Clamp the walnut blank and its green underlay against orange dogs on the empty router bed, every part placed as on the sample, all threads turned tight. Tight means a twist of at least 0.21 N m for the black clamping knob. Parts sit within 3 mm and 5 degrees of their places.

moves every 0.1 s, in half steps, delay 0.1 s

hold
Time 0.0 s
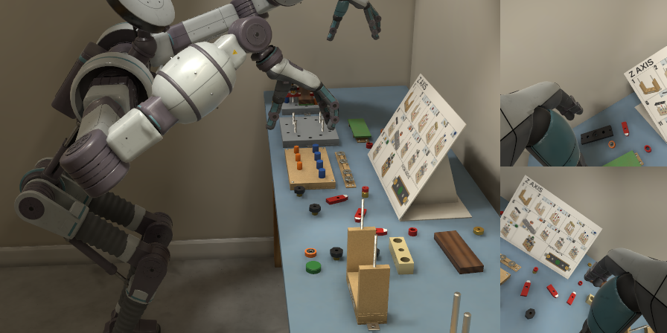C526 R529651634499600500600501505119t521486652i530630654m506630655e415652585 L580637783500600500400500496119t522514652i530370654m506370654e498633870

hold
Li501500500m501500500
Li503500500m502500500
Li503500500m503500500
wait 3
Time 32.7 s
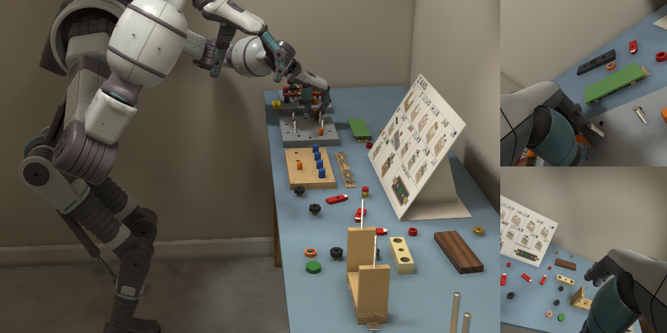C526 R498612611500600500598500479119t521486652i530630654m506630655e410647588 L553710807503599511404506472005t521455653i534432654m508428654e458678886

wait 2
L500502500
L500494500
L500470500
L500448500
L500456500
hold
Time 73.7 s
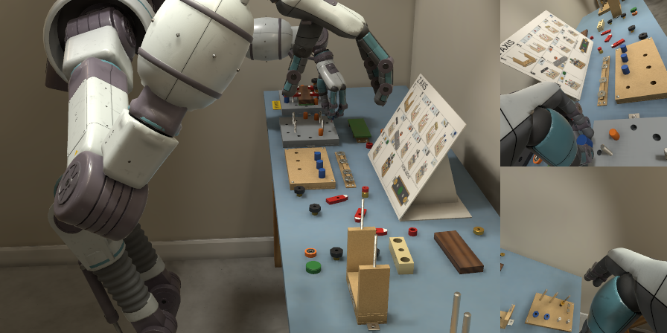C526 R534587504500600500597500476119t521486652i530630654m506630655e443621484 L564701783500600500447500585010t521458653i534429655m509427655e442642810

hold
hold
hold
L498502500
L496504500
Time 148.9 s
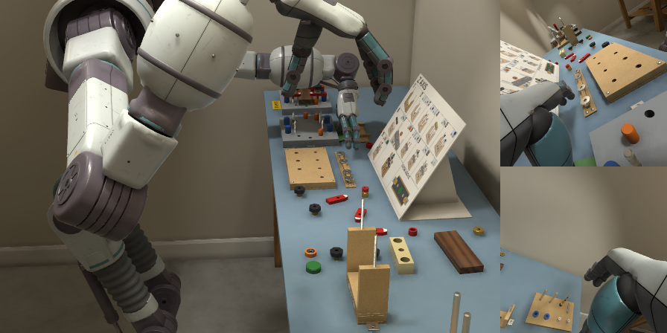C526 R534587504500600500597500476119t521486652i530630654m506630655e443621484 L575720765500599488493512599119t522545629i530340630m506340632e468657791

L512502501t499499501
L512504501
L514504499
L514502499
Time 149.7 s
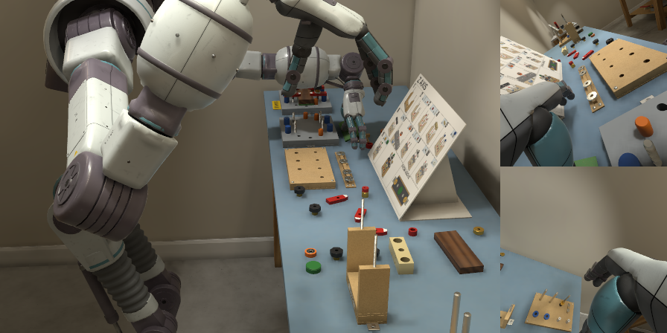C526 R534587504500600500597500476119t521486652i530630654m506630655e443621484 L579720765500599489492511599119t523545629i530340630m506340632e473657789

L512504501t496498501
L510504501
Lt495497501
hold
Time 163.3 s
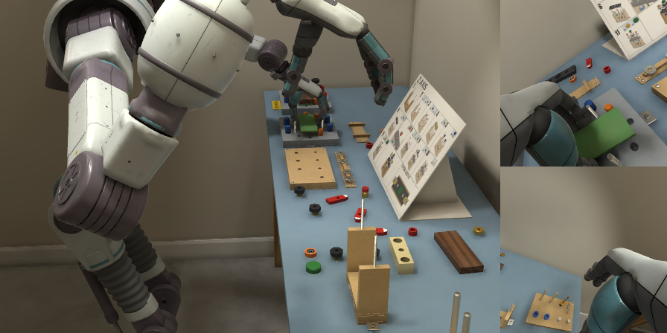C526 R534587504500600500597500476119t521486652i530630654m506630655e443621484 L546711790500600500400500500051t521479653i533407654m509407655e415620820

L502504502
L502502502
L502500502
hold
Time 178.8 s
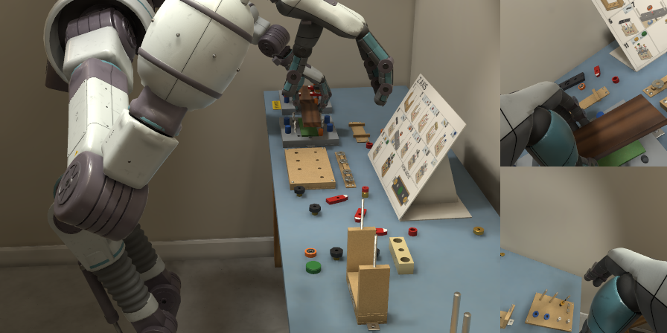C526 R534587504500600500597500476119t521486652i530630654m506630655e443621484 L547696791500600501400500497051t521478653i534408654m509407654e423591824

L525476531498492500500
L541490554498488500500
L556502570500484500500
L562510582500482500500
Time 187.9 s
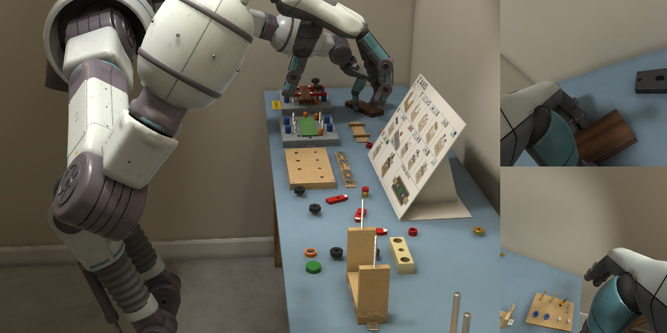C526 R534587504500600500597500476119t521486652i530630654m506630655e443621484 L603718846500600500413500450052t521483653i534411655m509410655e477622805

hold
Lt502475496i499514497m499513496
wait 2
L496482498
L493464493500502500500
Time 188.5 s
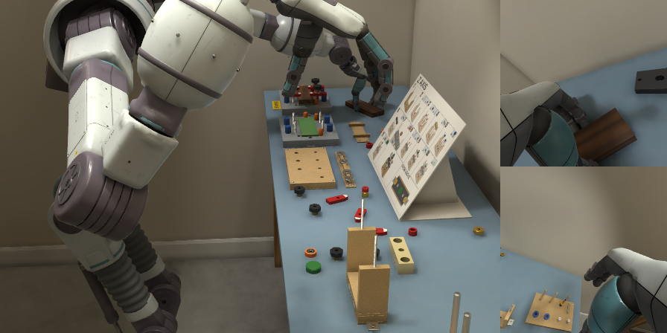C526 R534587504500600500597500476119t521486652i530630654m506630655e443621484 L603718846500600500413500450050t521481653i534411655m509411654e477622805

L480450482500506500500
L463446464498510500500
L448436451498512500500
L443430444498514500500
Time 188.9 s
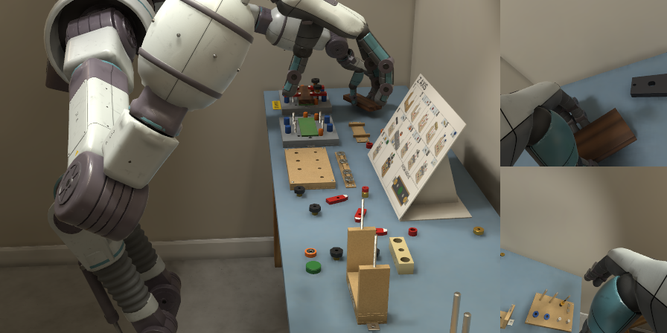C526 R534587504500600500597500476119t521486652i530630654m506630655e443621484 L598708841500600500411500454050t521482653i534411655m509411654e465614813

L441430442500516502500
L445438444498516502500
L449458447498514502500
L449480449498512502500
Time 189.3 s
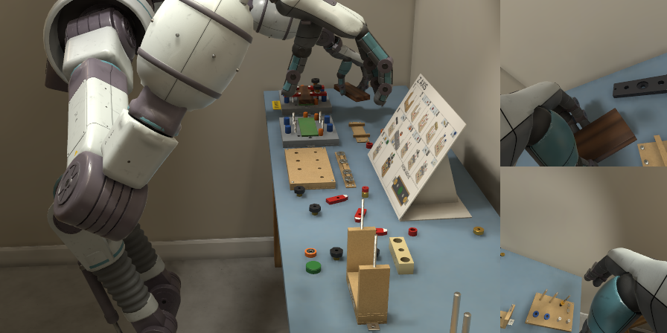C526 R534587504500600500597500476119t521486652i530630654m506630655e443621484 L586695829501600501407501464050t521482653i534411655m509411654e450606819

L441498442498514502500
L432506433498518502500
L423512424498520502500
L421512422498520500500
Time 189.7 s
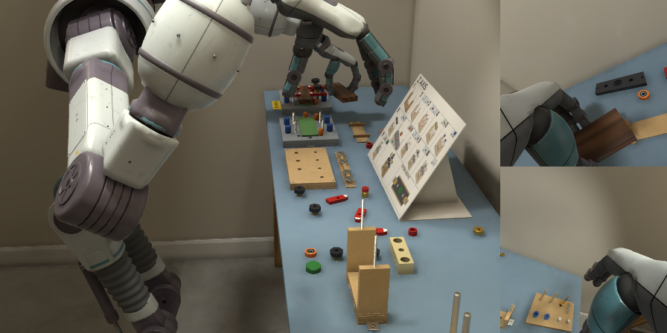C526 R534587504500600500597500476119t521486652i530630654m506630655e443621484 L574694817500600501403500474050t521482653i534411655m509411654e439601822

L419514422498520500500
L421512422498522502500
L425510424498520502500
L432508433498518502500
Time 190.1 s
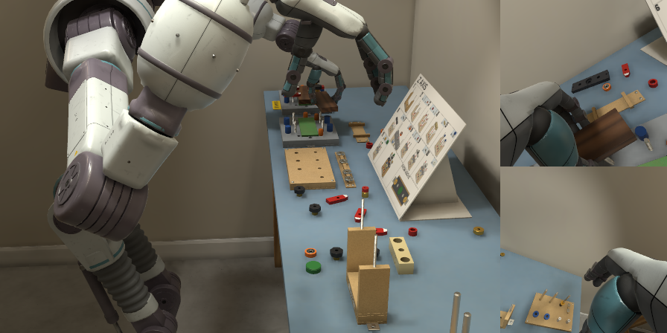C526 R534587504500600500597500476119t521486652i530630654m506630655e443621484 L557697801500600501401501489050t521482653i534411655m509411654e429595824

L447508447498514502500
L463510464498510502500t501474495
L482510480
hold
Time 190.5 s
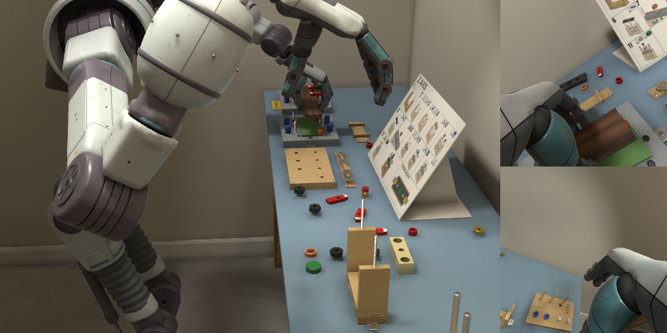C526 R534587504500600500597500476119t521486652i530630654m506630655e443621484 L548699791500600500400500497050t521481653i534411655m509411654e425593824

L500500500
hold
L498500500
L492510495500502500500
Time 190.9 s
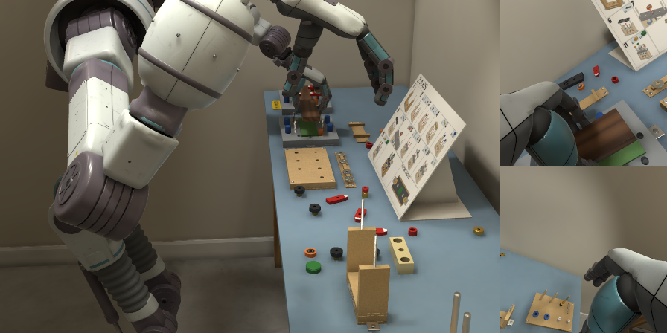C526 R534587504500600500597500476119t521486652i530630654m506630655e443621484 L547699791500600500400500498050t521481653i534411655m509411654e425593824

L489524493
L491538493
L496542498
L500538500
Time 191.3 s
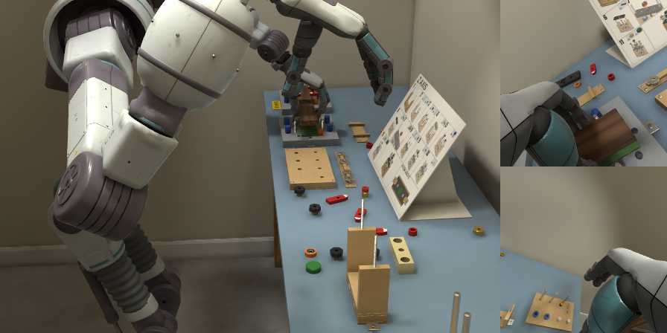C526 R534587504500600500597500476119t521486652i530630654m506630655e443621484 L546705789500600500400500498050t521481653i534411655m509411654e426594824

L502528500
L500516500
L500508502
L502504502
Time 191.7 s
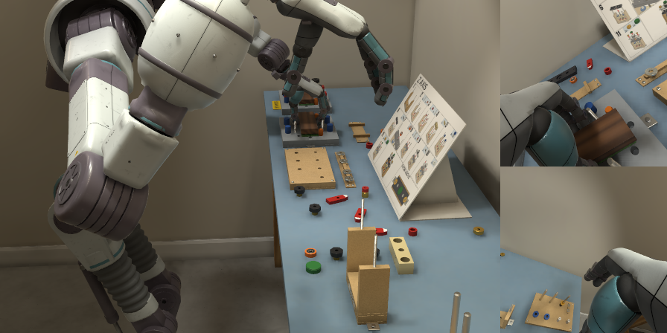C526 R534587504500600500597500476119t521486652i530630654m506630655e443621484 L546710790500600500400500498050t521481653i534411655m509411654e428596824

L504502502
hold
L502500502
hold
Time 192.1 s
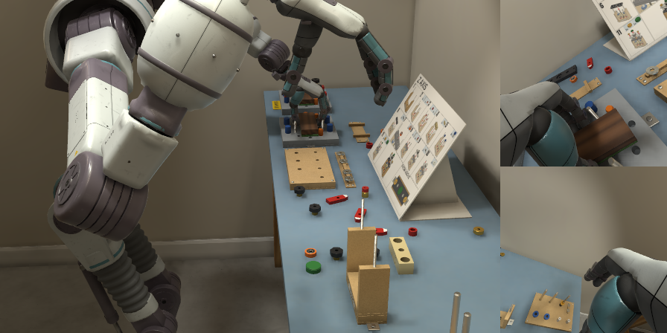C526 R534587504500600500597500476119t521486652i530630654m506630655e443621484 L546710790500600500400500498050t521481653i534411655m509411654e428597824

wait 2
Lt501487499i499507499m500506499
Lt500499500i500501500m500501500
Lt500501500i500499500m500499500
hold
Lt500500499i500499500m500499500
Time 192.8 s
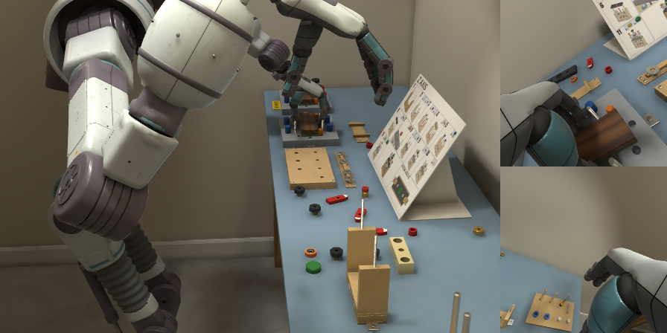C526 R534587504500600500597500476119t521486652i530630654m506630655e443621484 L546710790500600500400500498054t521484653i534409655m509409655e428597824

Li500499500m500499500
Lt500504500i500495500m500495500
Li500492500m500492500
Lt501502501
Lt501498500m500497499
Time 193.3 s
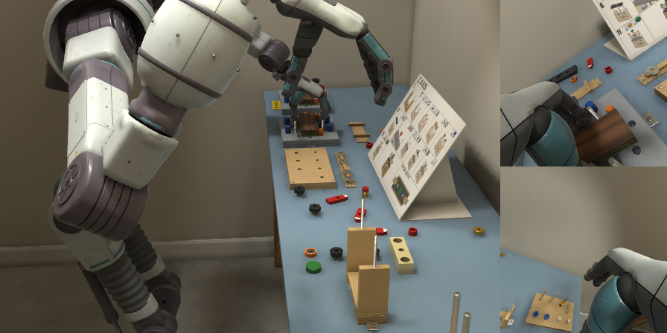C526 R534587504500600500597500476119t521486652i530630654m506630655e443621484 L546710790500600500400500498064t521487653i534403655m509402655e428597824

Lt500496500
Lt500496500
L500490500
L502474498
L513458495
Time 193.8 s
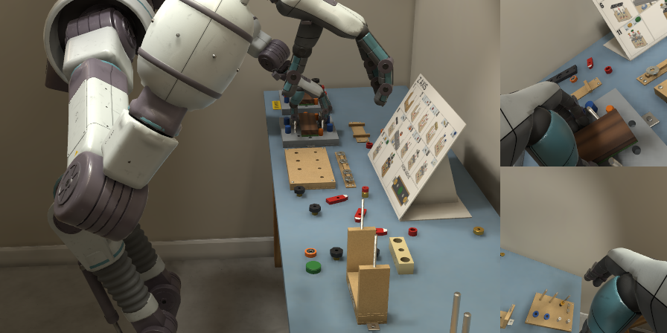C526 R534587504500600500597500476119t521486652i530630654m506630655e443621484 L546709790500600500400500498062t521483653i534401655m509401654e427596824

L529448491
L550442485
L568440478
L581440474e549516495
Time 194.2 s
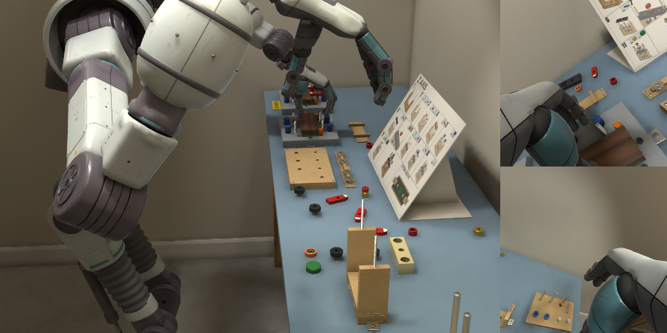C526 R534587504500600500597500476119t521486652i530630654m506630655e443621484 L554698788500600500400500498062t521483653i534401655m509401654e431597824

L587442472
L595442471
L595448469
L593456471
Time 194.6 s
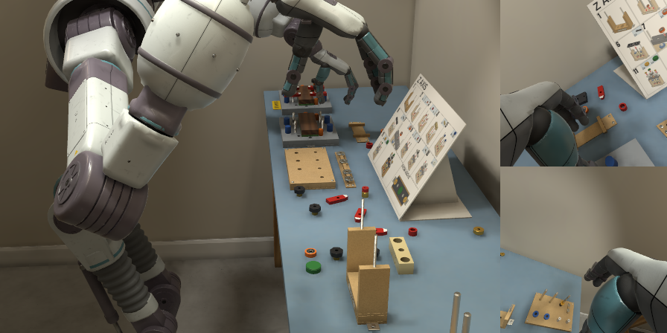C526 R534587504500600500597500476119t521486652i530630654m506630655e443621484 L571686782500600500400500499062t521483653i534401655m509401654e444601821

L595460471
L593468471
L587476472e579516471
L575486477
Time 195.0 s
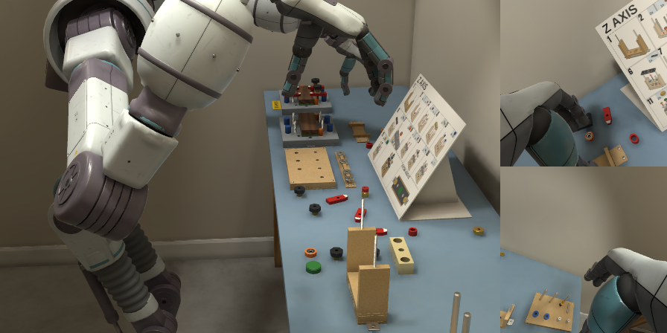C526 R534587504500600500597500476119t521486652i530630654m506630655e443621484 L591679777499600499400499499062t521483653i534401655m509401654e461606816

L556494483
L533502489
hold
hold
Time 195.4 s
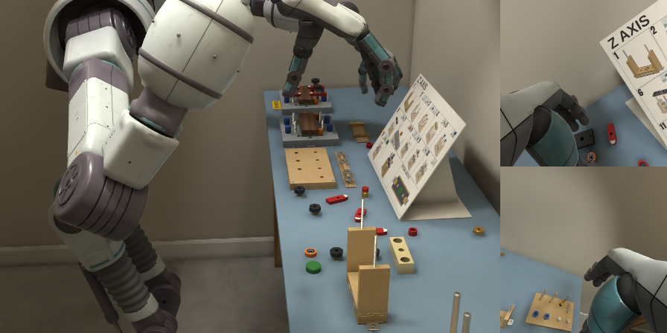C526 R534587504500600500597500476119t521486652i530630654m506630655e443621484 L601678774499600500400499498062t521483653i534401655m509401654e468608813

hold
hold
R502508500 L500510500e500514500
R506526501500500502500e506520501 L498532500500500502500e498546500
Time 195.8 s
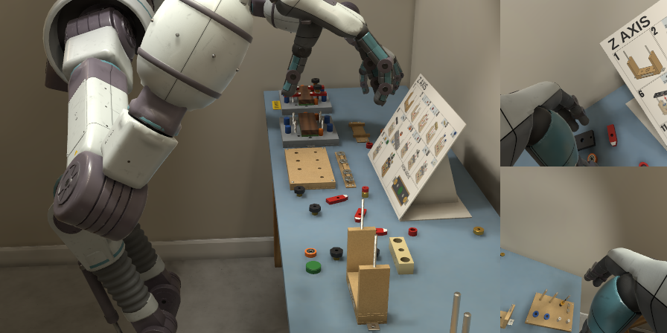C526 R534587504500600500597500476119t521486652i530630654m506630655e443621484 L601678774500600500400500498062t521483653i534401655m509401654e468608813

R506546501500500504500e510540499 L496556500500500504500e498580500
R506556501e512554499 L496564500e498598502
R502556500e514564501 L500560500e496600502
R498550500e512562501 L500550500e496592500
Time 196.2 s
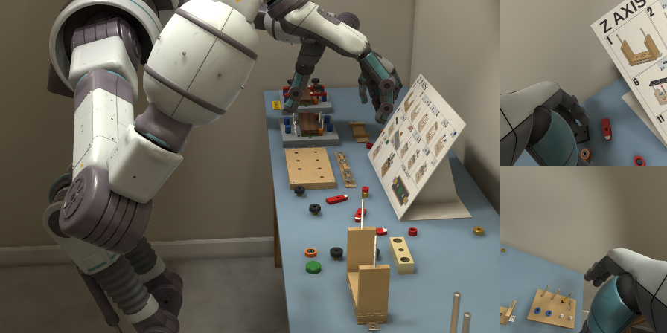C526 R536597504498600500597502476119t521486652i530630654m506630655e445632485 L600690774498600500400498498062t521483653i534401655m509401654e467627813

R496542500e510550499 L500538500e498578500
R496538500e508546499 L502534500e498572500
R496534500e508542499 L502532500e500570498
R498534500500500500500e506542499 L502532500500500498500e498570498
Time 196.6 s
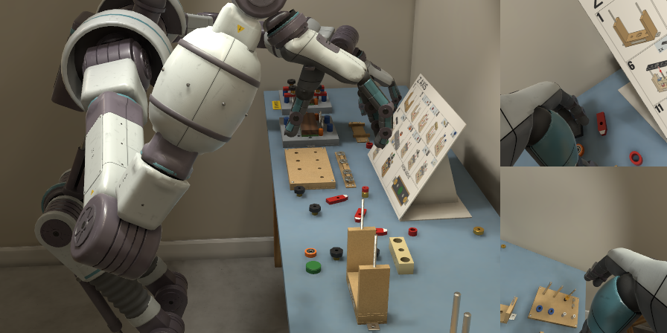C526 R535606504499600500597501476119t521486652i530630654m506630655e447643485 L600698774498600500400498499062t521483653i534401655m509401654e467643813

R498528500500500498500e506536497 L502526500e498570496
R498518500e505526494 L502514498e501566494
R496504500 L502500498e501544494
L502494500e500518496
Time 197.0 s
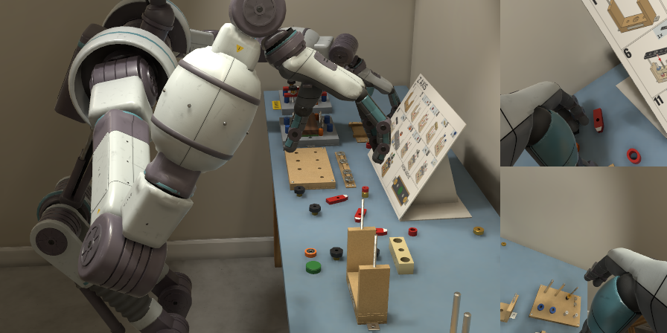C526 R535611504500600500597500476119t521486652i530630654m506630655e448648484 L601703774500600500400500499062t521483653i534401655m509401654e467655812

hold
R502504500500500500500 L500504500500500500500
hold
hold
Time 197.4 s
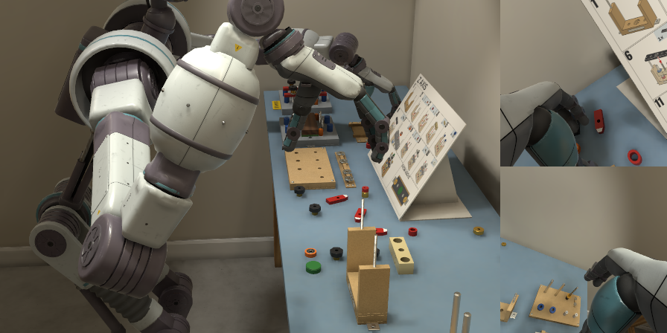C526 R534611504500600500597500476119t521486652i530630654m506630655e448648484 L601702774500600500400500499062t521483653i534401655m509401654e467656812

Lt500505501i498493501m499510496
Lt500516501i494483501m498527482
Lt500525500i491476499m499538460
L500502500t500524498i492482498m501531448
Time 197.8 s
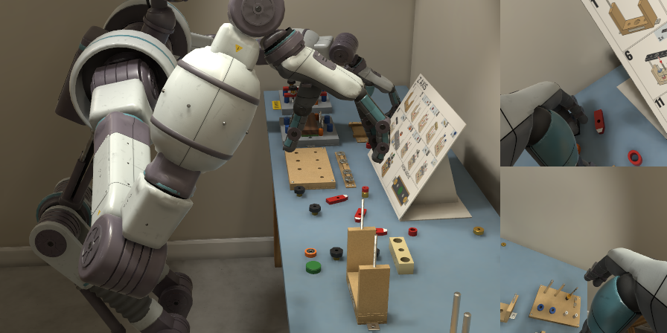C526 R534611504500600500597500476119t521486652i530630654m506630655e448648484 L601702774500600500400500498068t521494654i530388656m507423641e467656812

Li493488497m501515466
hold
Li498497499m500501493
hold
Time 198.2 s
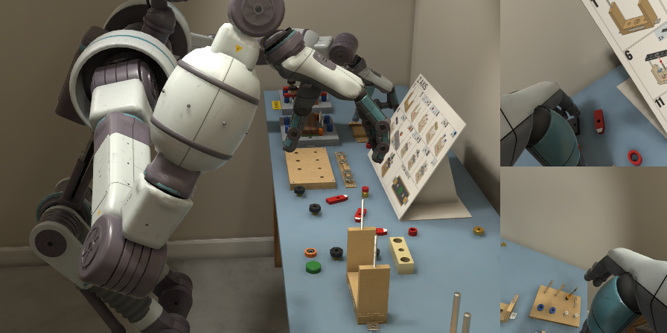C526 R534611504500600500597500476119t521486652i530630654m506630655e448648484 L601702774500600500400500498084t521513652i521371653m508445598e467656812

L500498500t500494501i500502501
L500488500t500490501i500506501
L500480500500502500500t500488501i500509502
L502480500500504500500t500489500i500509501
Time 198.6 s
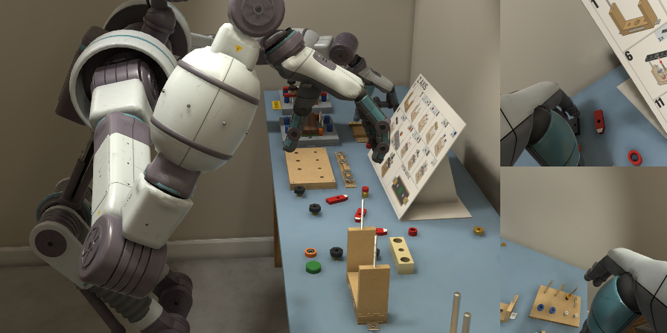C526 R534611504500600500597500476119t521486652i530630654m506630655e448648484 L601700774500600500400500499074t521505653i521376654m508446593e467655812

L504486502500508500500t500490500i500510500
L508492505500510500500t500495500i500510500
L511498507500514500500t500495500i500510500
L515508508500522500500t500495500i500504500
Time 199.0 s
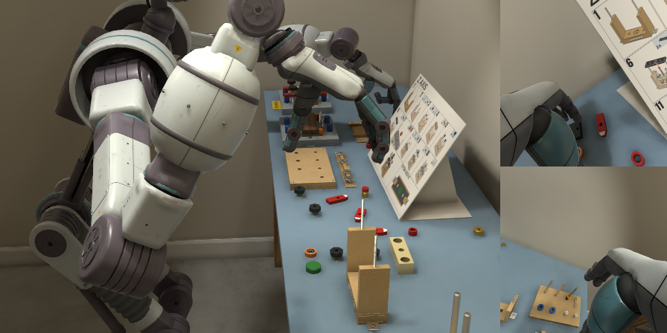C526 R534611504500600500597500476119t521486652i530630654m506630655e448648484 L602698774500600500400500505057t521495653i521389655m508446593e468654812

L517514510498528500500t500499500i500499500
L519520512498530500500t500495500i500504500m500500499
L519522512500532500500t500501500i500500499m501500500
L519526512500532500500t500499500i500501500
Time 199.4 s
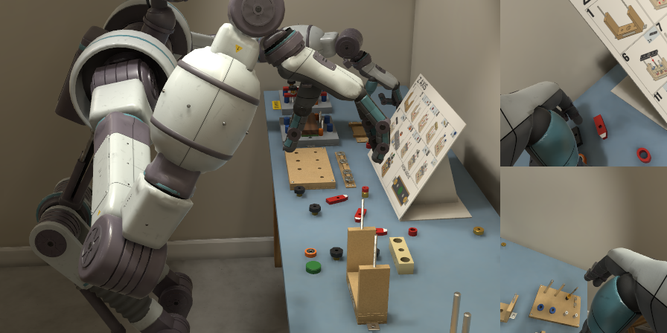C526 R534611504500600500597500476119t521486652i530630654m506630655e448648484 L606701776500600500403500524050t521490653i521394655m508446593e471656810

L521526510500532500500i500501500
L519524510500528500500i500501500m499500500
L515522508500524500500i500501500m499500500
L511518507500518500500
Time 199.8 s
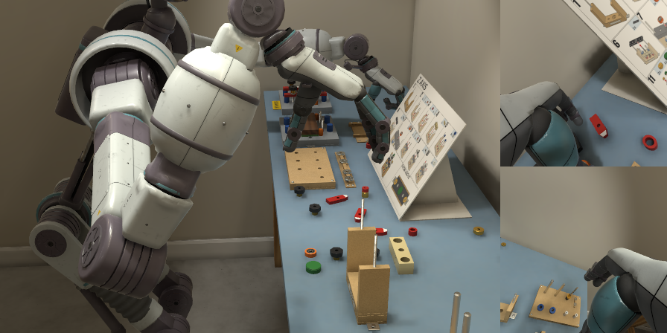C526 R534611504500600500597500476119t521486652i530630654m506630655e448648484 L610706779500600500410500544050t522490653i521394654m509446593e477659806

L508512505500514500500
L504506502
hold
hold
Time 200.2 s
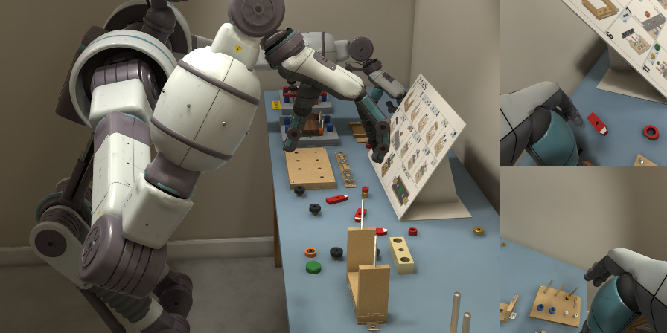C526 R534611504500600500597500476119t521486652i530630654m506630655e448648484 L611708780500600500414500552050t522490653i521394655m508446593e479661805

L498516500
L496530502
L496540500
L500536500
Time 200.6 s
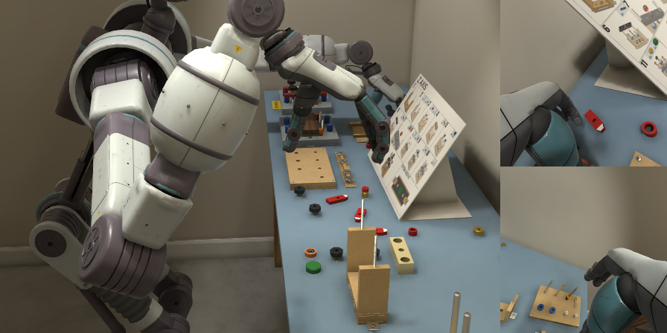C526 R534611504500600500597500476119t521486652i530630654m506630655e448648484 L611713780500600500414500552050t522490653i521394655m508446593e478662804

L500532500
L500520500
L500510500
L500504498
